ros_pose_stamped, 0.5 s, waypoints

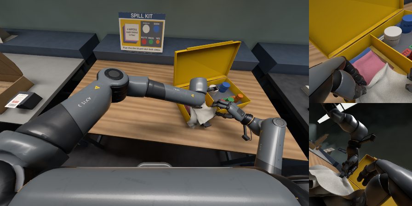R 448 -365 124, 53 54 -65, 46 46 76, 40, tips 17 19 124, 26 75 124, 6 75 125, -13 40 67. L 497 -251 111, -27 -27 -93, -95 -11 30, 0, tips 16 -39 124, 24 -53 126, 6 -53 123, -14 -43 56. Base. Head 0 55. Camera 122 0 655, 57 0 -82, 0 -100 0
right_pose: {position: {x: 0.4481, y: -0.3653, z: 0.1238}, orientation: {x: 0.345, y: 0.840, z: 0.387, w: 0.158}}
right_gripper: {position: 0.0396}
right_thumb: {thumb_x: 0.0170, thumb_y: 0.0189, thumb_z: 0.1236}
right_index: {index_x: 0.0261, index_y: 0.0751, index_z: 0.1243}
right_middle: {middle_x: 0.0056, middle_y: 0.0750, middle_z: 0.1247}
right_ring: {ring_x: -0.0131, ring_y: 0.0401, ring_z: 0.0670}
left_pose: {position: {x: 0.4973, y: -0.2513, z: 0.1113}, orientation: {x: 0.744, y: -0.640, z: -0.014, w: 0.192}}
left_gripper: {position: 0.0000}
left_thumb: {thumb_x: 0.0164, thumb_y: -0.0393, thumb_z: 0.1236}
left_index: {index_x: 0.0240, index_y: -0.0530, index_z: 0.1257}
left_middle: {middle_x: 0.0056, middle_y: -0.0525, middle_z: 0.1230}
left_ring: {ring_x: -0.0135, ring_y: -0.0425, ring_z: 0.0561}
base: {forward: 0.0000, left: 0.0000, turn_left: 0.000}
head: {pan: 0.001, tilt: 0.961}

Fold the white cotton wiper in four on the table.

right_pose: {position: {x: 0.4459, y: -0.3679, z: 0.1184}, orientation: {x: 0.345, y: 0.840, z: 0.388, w: 0.158}}
right_gripper: {position: 0.0236}
right_thumb: {thumb_x: 0.0171, thumb_y: 0.0274, thumb_z: 0.1236}
right_index: {index_x: 0.0258, index_y: 0.0678, index_z: 0.1243}
right_middle: {middle_x: 0.0056, middle_y: 0.0653, middle_z: 0.1248}
right_ring: {ring_x: -0.0133, ring_y: 0.0406, ring_z: 0.0667}
left_pose: {position: {x: 0.4975, y: -0.2514, z: 0.1113}, orientation: {x: 0.744, y: -0.640, z: -0.014, w: 0.192}}
left_thumb: {thumb_x: 0.0184, thumb_y: -0.0571, thumb_z: 0.1167}
left_index: {index_x: 0.0229, index_y: -0.0406, index_z: 0.1209}
left_middle: {middle_x: 0.0056, middle_y: -0.0488, middle_z: 0.1207}
left_ring: {ring_x: -0.0134, ring_y: -0.0421, ring_z: 0.0564}
base: {forward: 0.0000, left: -0.0001, turn_left: 0.000}
head: {pan: 0.003, tilt: 0.955}
